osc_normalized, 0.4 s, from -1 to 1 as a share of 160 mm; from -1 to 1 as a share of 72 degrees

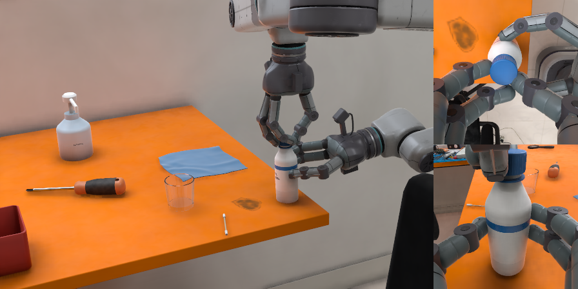R 432 466 64, 10 98 -16, 99 -10 -1, 34, tips 0 -23 144, 12 28 147, -12 27 147. L 428 473 127, 0 0 -100, -6 -100 0, 5, tips 0 13 144, 12 -20 147, -12 2 139. Camera -586 1021 578, 86 -35 -37, -39 -92 -4

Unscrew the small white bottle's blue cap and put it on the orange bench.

[0.000, 0.000, 0.000, 0.000, 0.000, 0.000, 0.70, 0.000, 0.000, 0.000, 0.000, 0.000, 0.000, 0.000, 0.000, 0.000, 0.000, 0.000, 0.000, 0.000, 0.000, 0.000, 0.84, 0.000, 0.078, 0.030, 0.000, -0.104, 0.030, 0.000, -0.019, 0.000]
